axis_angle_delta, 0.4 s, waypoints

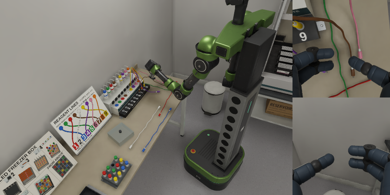R 329 -638 930, 53 -84 -6, -84 -54 8, 22, tips 0 -20 130, 12 19 131, -12 19 131. L 639 109 918, 28 -15 -95, -5 -99 14, 22, tips 0 20 130, 12 -19 130, -12 -19 130. Base. Camera -507 1256 2121, 56 -49 -67, -71 -70 -7

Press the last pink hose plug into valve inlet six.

right position: 0.0 0.0 0.0; gripper: 2.2; thumb: 0.0 0.0 0.0; index: 0.0 0.0 0.0; middle: 0.0 0.0 0.0
left position: -1.5 -8.0 -4.2; rotation: 0.26 0.87 0.42 25.5; gripper: 2.2; thumb: 0.0 0.1 0.0; index: 0.0 0.0 0.0; middle: 0.0 -0.1 0.0
base: 0.0 0.0 0.0
